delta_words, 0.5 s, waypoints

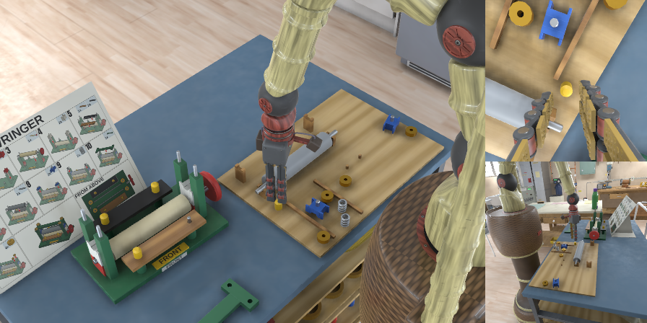R 40 1173 1058, 1 100 0, -28 0 -96, 32. Base. Camera 2110, -3 71 70, 100 4 0

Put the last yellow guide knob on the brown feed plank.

R left 1 down 42 tipaway 0 B500500500
